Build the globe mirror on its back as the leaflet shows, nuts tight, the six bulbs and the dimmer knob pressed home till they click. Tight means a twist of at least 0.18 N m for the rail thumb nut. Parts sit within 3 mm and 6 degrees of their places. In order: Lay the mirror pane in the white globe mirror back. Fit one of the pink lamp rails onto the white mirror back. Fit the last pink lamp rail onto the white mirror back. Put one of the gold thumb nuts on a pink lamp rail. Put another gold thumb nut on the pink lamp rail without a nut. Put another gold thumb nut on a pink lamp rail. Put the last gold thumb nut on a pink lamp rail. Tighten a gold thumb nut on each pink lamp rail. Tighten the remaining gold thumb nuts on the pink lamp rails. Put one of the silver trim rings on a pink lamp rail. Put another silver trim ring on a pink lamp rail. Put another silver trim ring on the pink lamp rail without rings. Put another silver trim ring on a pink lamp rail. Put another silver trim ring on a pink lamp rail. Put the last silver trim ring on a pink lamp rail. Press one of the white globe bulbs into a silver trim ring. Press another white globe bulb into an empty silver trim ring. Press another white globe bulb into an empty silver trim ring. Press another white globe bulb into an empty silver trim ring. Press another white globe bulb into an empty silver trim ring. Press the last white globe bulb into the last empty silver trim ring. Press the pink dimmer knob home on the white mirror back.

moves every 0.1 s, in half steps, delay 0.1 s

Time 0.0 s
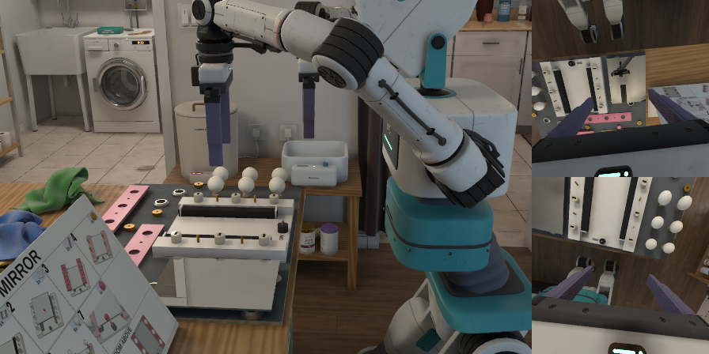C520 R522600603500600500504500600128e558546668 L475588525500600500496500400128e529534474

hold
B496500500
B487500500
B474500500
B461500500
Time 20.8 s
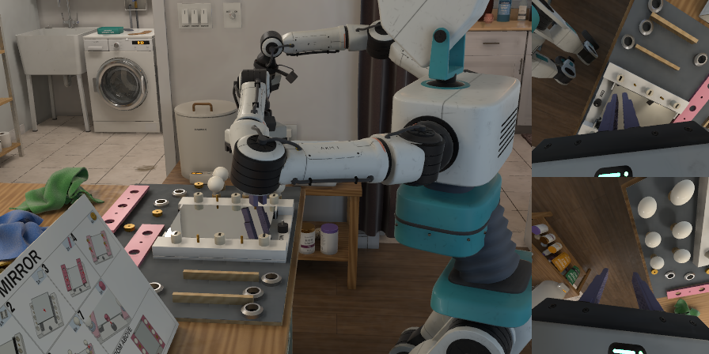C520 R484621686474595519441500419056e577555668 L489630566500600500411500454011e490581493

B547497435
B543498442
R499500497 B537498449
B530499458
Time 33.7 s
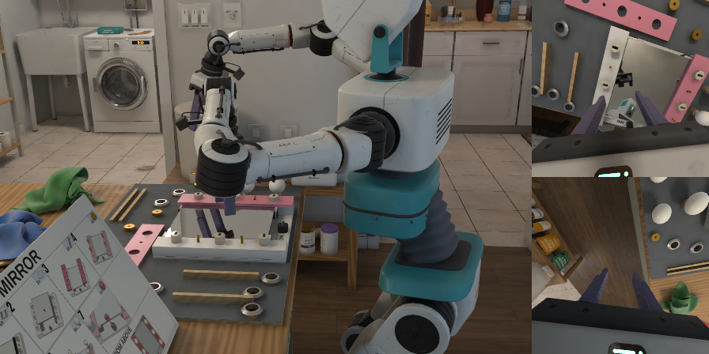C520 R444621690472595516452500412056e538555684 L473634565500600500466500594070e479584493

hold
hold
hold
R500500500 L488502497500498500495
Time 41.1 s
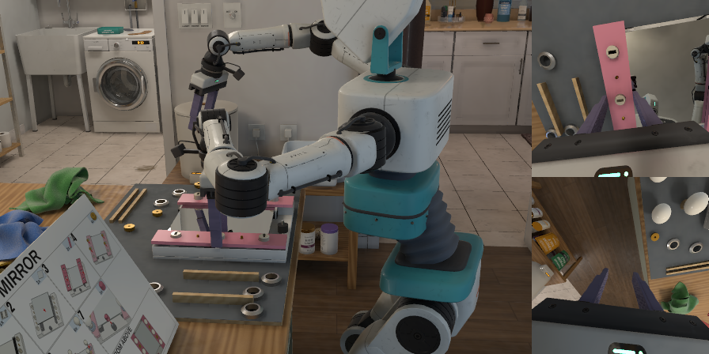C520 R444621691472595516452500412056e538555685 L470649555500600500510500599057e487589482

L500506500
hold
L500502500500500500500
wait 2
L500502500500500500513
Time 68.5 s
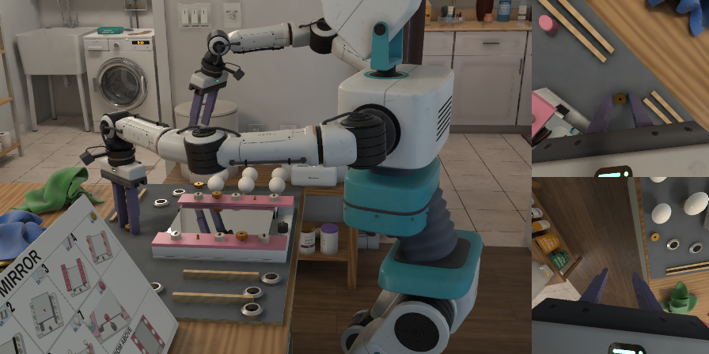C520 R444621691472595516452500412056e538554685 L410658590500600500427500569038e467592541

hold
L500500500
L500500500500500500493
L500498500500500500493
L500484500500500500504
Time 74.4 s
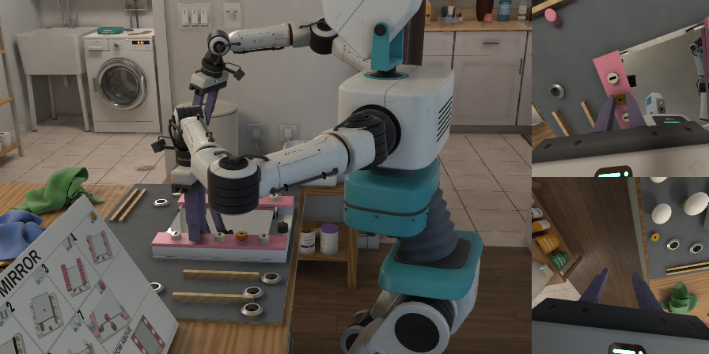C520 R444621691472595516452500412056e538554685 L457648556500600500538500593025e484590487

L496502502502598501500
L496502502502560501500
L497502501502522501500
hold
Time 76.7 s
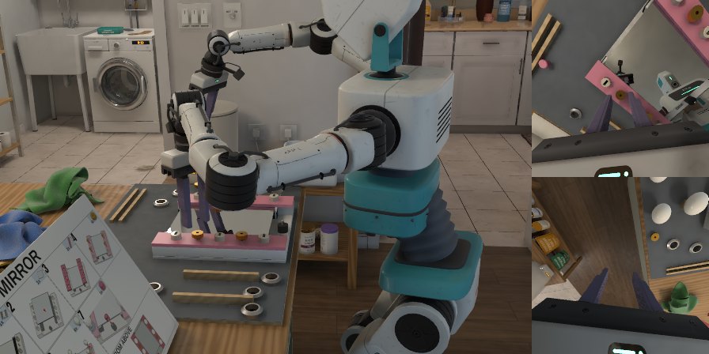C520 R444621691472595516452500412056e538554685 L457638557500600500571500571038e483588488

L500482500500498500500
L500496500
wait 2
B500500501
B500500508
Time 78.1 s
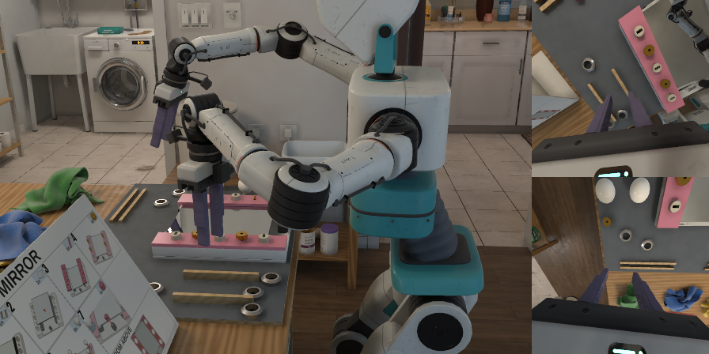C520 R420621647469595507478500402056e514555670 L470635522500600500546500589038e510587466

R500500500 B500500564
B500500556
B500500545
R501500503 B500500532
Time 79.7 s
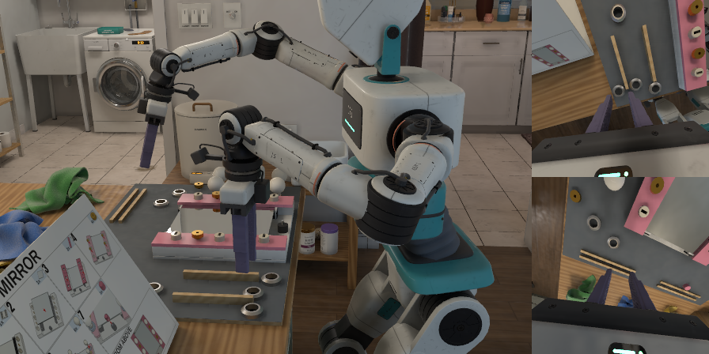C520 R419627622474597495521501402040e497554665 L487635499500600500524500597038e543587452

R566538589509438477500
R567538592512440479500
R565538595513440482500
R563538594513444485500e527516550
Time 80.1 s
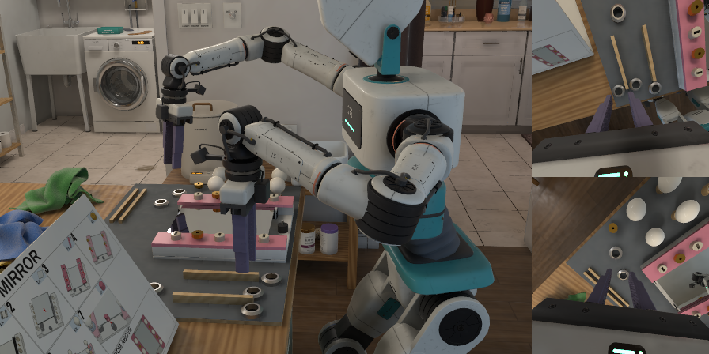C520 R433635642492600494562501422040e502559681 L487635499500600500524500597038e543587452

R557542586511462488500e533518551
R548540574506480494500e534530554
R532538548502492497500
R515532522
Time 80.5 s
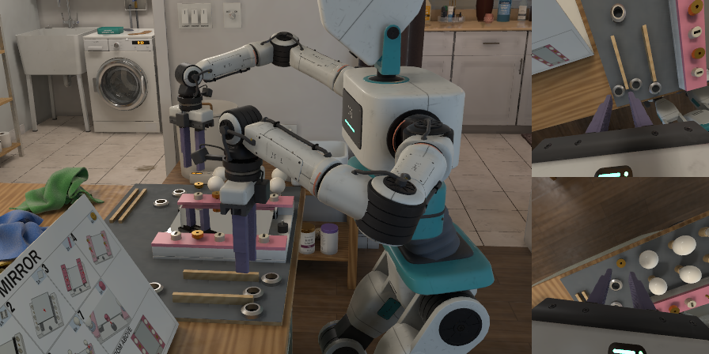C520 R445644660500600499580500440040e510565694 L487635499500600500524500597038e543587452

R503522506
R499512502
R500506500
hold
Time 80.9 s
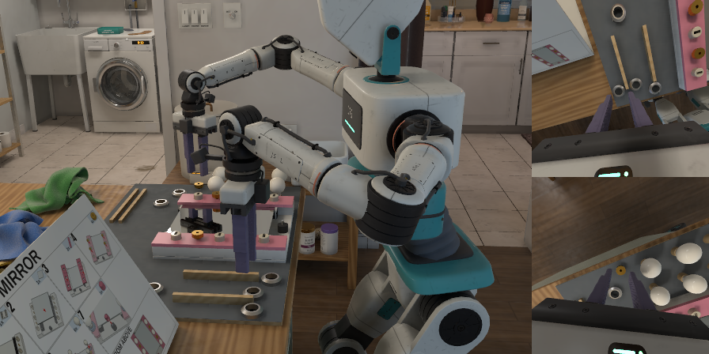C520 R445648662500600500580500440040e511567696 L487635499500600500524500597038e543587452

hold
hold
R501512498
R500526496
R499540497
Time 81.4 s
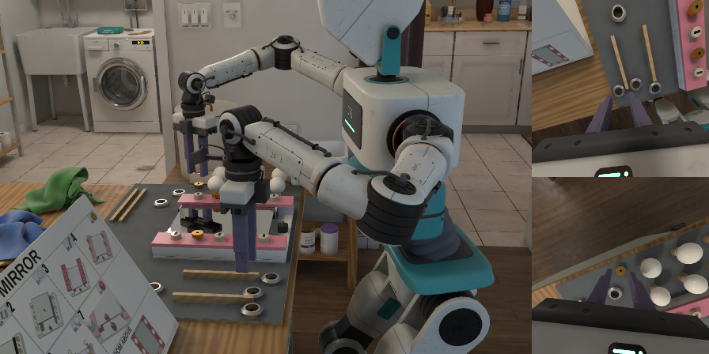C520 R446649661500600500580500440040e511568696 L487635499500600500524500597038e543587452

R500542500
R500532500
R500518500502500501480
R500508500
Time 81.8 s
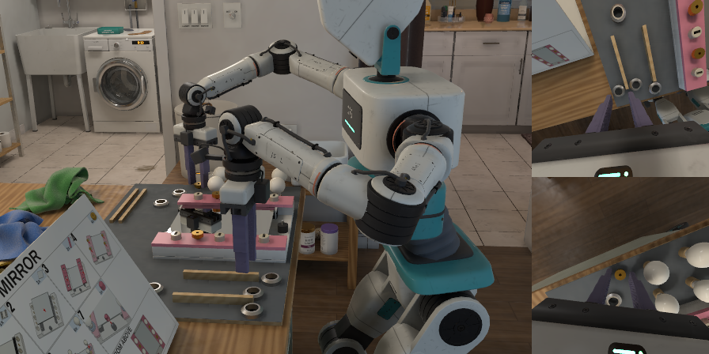C520 R446657661500600500580499440040e509571696 L487635499500600500524500597038e543587452

hold
hold
hold
hold
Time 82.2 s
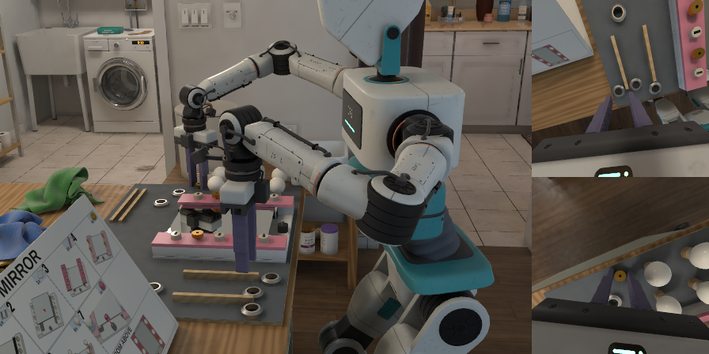C520 R446658661500600501580500440025e509571696 L487635499500600500524500597038e543587452

R500496500
R500484500500500500492
R500468500
R500440500
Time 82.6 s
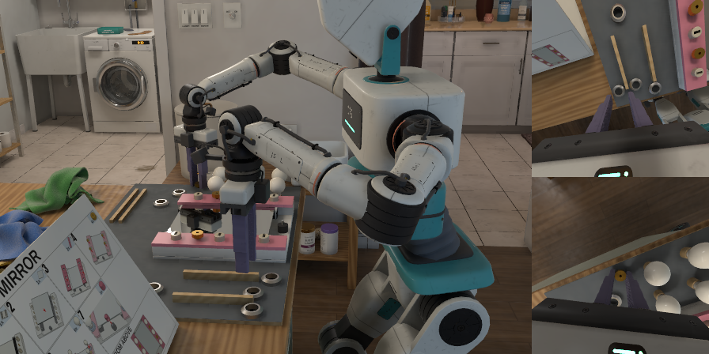C520 R446657661500600501580500440025e509570696 L487635499500600500524500597038e543587452

R502418497
R513416485500496500500
R526432471500490500500e512470500
R540458454500466500500e512474500
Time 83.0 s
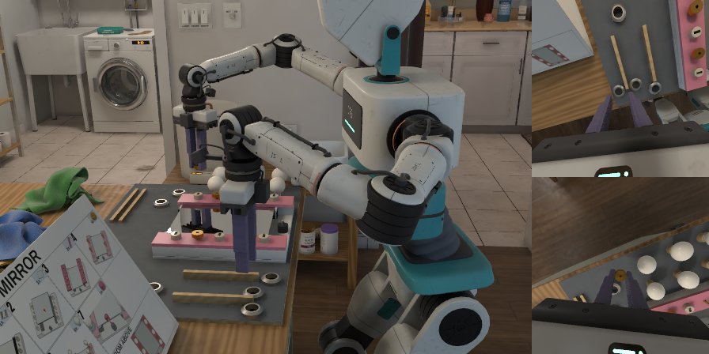C520 R447641660500600500581501441025e512565696 L487635499500600500524500597038e543587452

R552480442499440497500
R553494440499422497500
R548500445498416499500
R549502447498414499500
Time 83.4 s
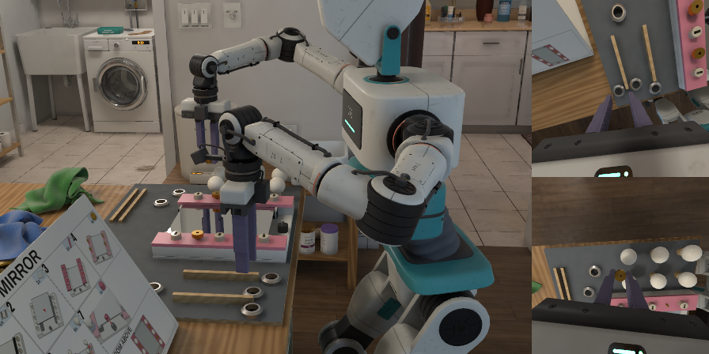C520 R457635648500600501598500478025e514562697 L487635499500600500524500597038e543587452

R550500446498414499500e495494493
R550502446501412498500
R548502445501412498500
R548502445498414499500
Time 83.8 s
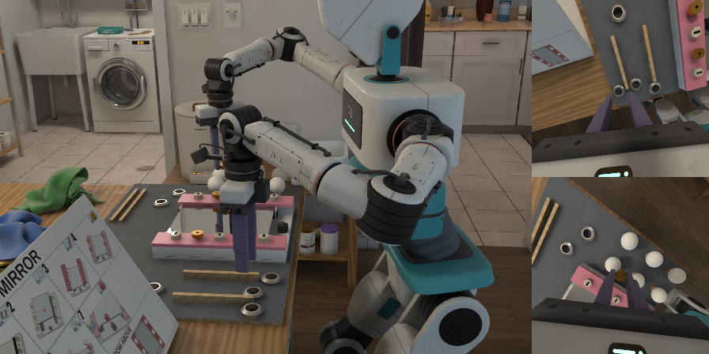C520 R468636636500600501590500543025e513561696 L487634499500600500524500597038e543587452

R550500446498414499500e487496483
R553500440498414499500e482492476
R555504437500422500500e478492471
R552516442500448500500e475496467
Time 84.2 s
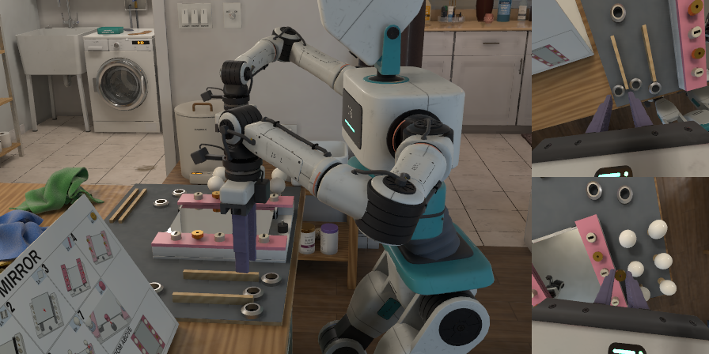C520 R479636624500600500544500590025e510561692 L487635499500600500524500597038e543587452

R545528450499476497500e475500467
R527532469499492497500
R510528490
R501518498
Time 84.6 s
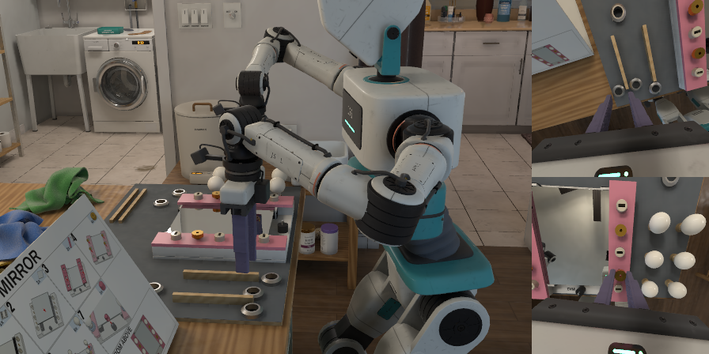C520 R488641613500600501520499598025e504560685 L487635498500600500524500597038e543587452

R500510500
R500504500
hold
hold
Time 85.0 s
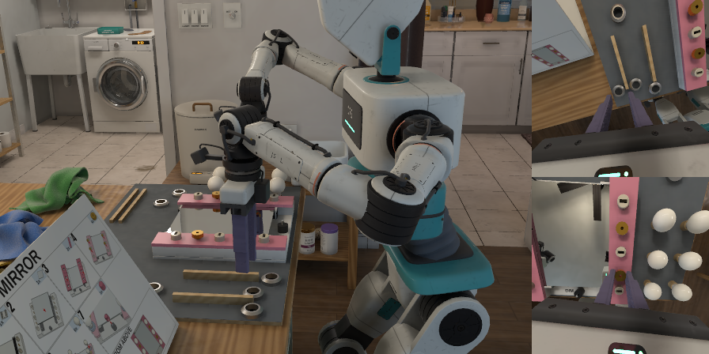C520 R489644613500600500520499598025e504562685 L487635499500600500524500597038e543587452

R498504499
R497508498
R498512499
R500512500
R500512500
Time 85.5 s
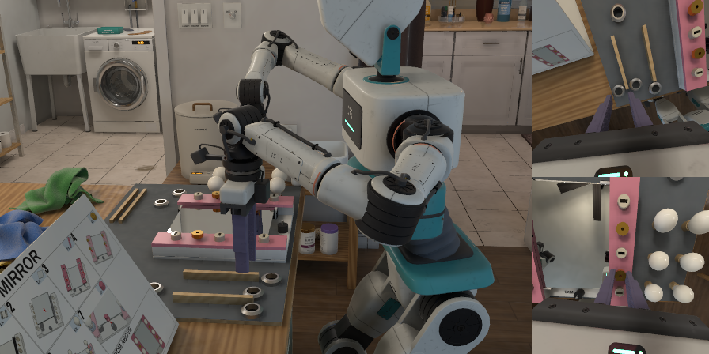C520 R488645613500600500520499598025e503562685 L487635499500600500524500597038e543587452

R500510500499506502500
R500506500499544502500
R498502499500584500500e500490496
R498502499500600500504
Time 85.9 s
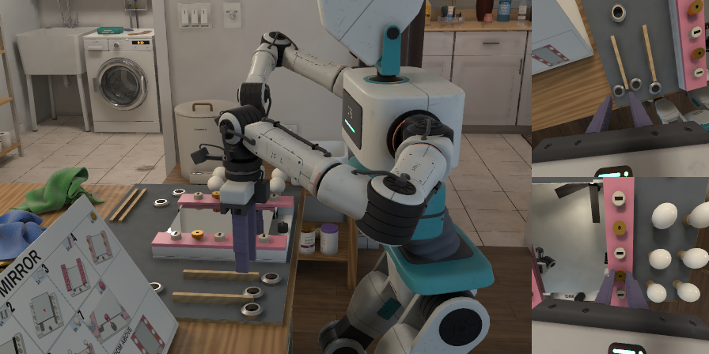C520 R488647613500600500534500594024e503563685 L487635499500600500524500597038e543587452

R498502499500602500500e503484495
R497502501500604500500
R497502501500604500500
R497502501500604500500e503484495
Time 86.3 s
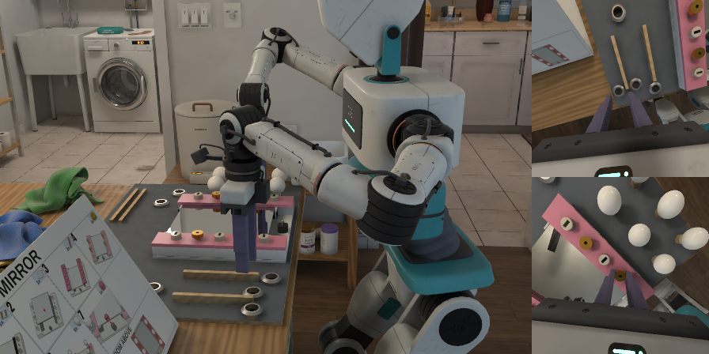C520 R488647613500600500590500544025e504560683 L487635499500600500524500597038e543587452

R497502501500604500500
R497502501500604500500
R497502501500604500500e506482494
R497502501500604500500
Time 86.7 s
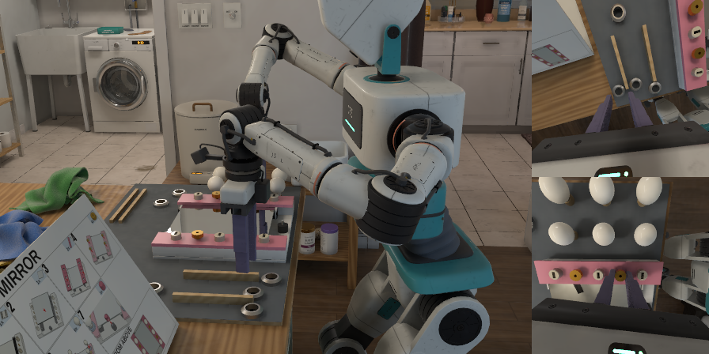C520 R488647613500600500594500467025e504557682 L487635499500600500524500597038e543587452

R497502501500604500500
R497502501500604500500e507480492
R499502502500604500500
R499502502500604500500
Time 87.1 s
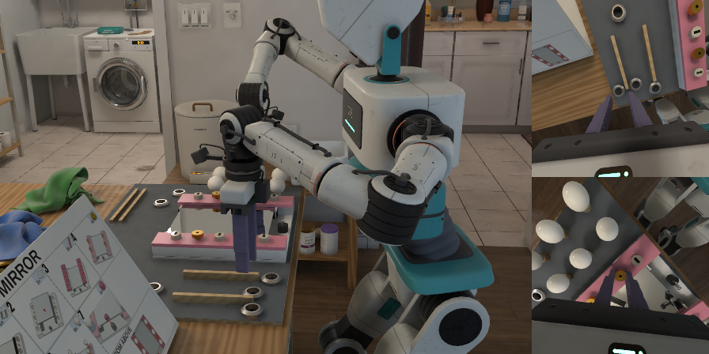C520 R488647613500600500543500410025e506553681 L487635499500600500524500597038e543587452

R499502502500604500500e507476488
R499502502500604500500
R499502502500604500500e501498498
R499502502500604500500
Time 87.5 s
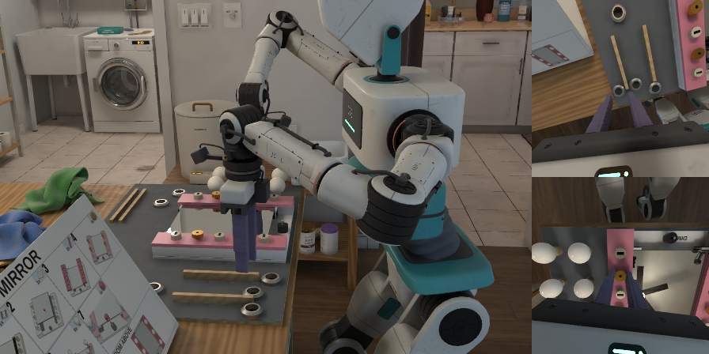C520 R488647613500600499466499406025e507548679 L487634499500600500524500597038e543587452

R499502502500604500500
R499502502502602501500
R499502502502596501500
R499502502500560500500
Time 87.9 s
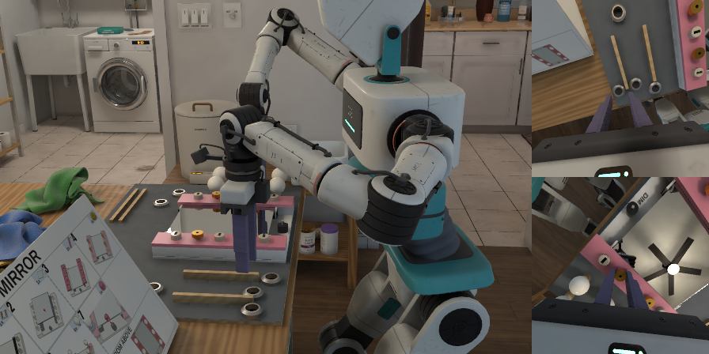C520 R488648613500600500409499458025e508546677 L487635499500600500524500597038e543587452

R499502502500522500500
hold
hold
R499502502500498500513
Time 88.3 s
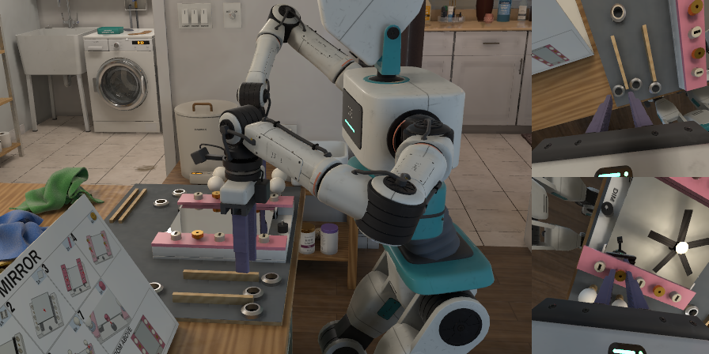C520 R488648613500600499401500484025e509544676 L487635499500600500524500597038e543587452

hold
hold
hold
hold
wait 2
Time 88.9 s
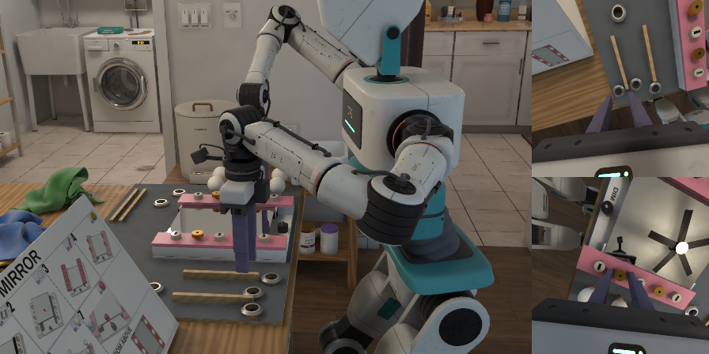C520 R488648613500600500401499483038e509544677 L487635499500600500524500597038e543587452

hold
R500498500500480500494 L493500512500494500503
R501496498500456500500 L487502527500480500500
R500496500500428500500 L480502539500450500500
R500496500500404500500 L477502544500420500500
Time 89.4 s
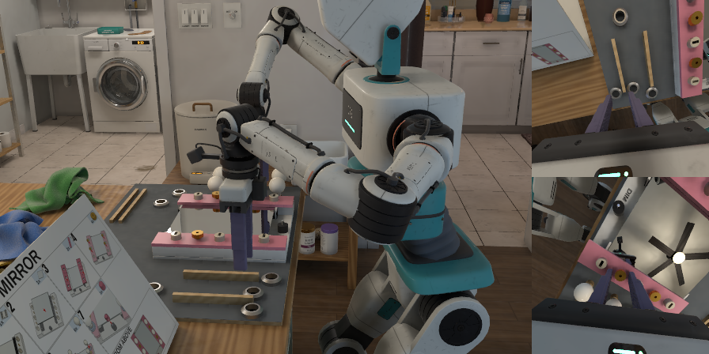C520 R488647613500600500408500461038e508545677 L485635502500600500512500599041e540587453

R500498500500394500500e494518510 L479502541500402500500
R500498500500390500500 L482502536500394500500
R501496498500390500500 L484502532500392500500e472494516
R500498500500390500500e496508507 L484502532500392500500e474492517
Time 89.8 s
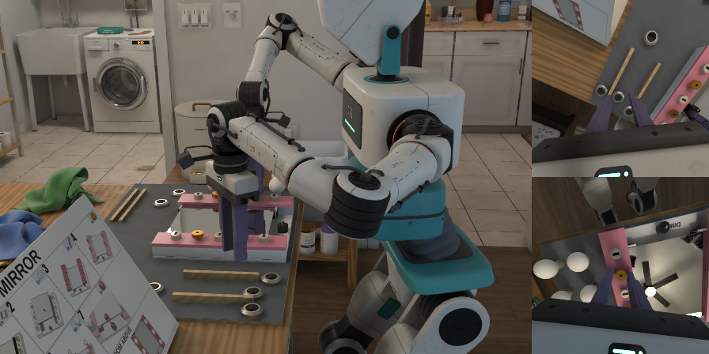C520 R488647613500600500465500406032e507550680 L481635511500600500442500581041e531587458

R500498500500390500500e495520509 L484502532500390500500e475494520
R501498498500390500500 L484502532500390500500e474500522
R500498500500390500500e497514505 L483500534500392500500e475496520
R500496500500388500500 L484500532500392500500
